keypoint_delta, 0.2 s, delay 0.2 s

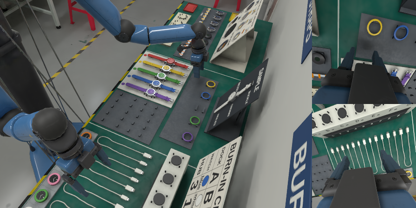R -160 667 267, 33 92 -19, -50 0 -87, 94. L 236 812 872, 17 98 -8, -42 0 -91, 53. Camera 858, 2 78 63, 100 -2 0

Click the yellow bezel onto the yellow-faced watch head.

R499500500 L548511458518495490518495490
